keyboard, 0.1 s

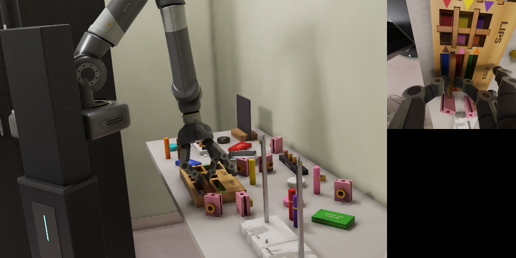R -11 517 1437, 10 98 -18, 98 -6 21, 4, tips 0 -15 175, 30 98 175, 0 12 177, -30 97 176. Base. Camera 593, -2 24 97, 100 8 0

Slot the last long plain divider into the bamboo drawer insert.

> x4
